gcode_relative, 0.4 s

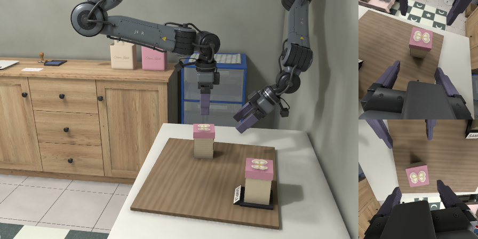R 126 -179 195, -1 0 -100, 47 -88 0, 92. L 231 -122 135, -63 -33 -71, -47 88 0, 90. Base. Camera 635 -1217 619, -47 80 -38, 86 50 0

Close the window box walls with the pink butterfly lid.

M2
